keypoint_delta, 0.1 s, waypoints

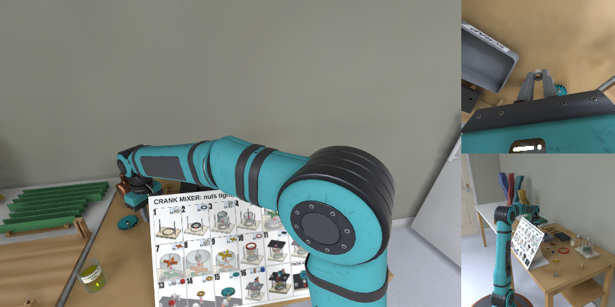R -286 532 539, 0 100 -1, -53 0 -85, 18. Base. Camera 1393, 0 47 88, 100 1 0

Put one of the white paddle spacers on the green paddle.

R501484500495501495503501506 B500500500
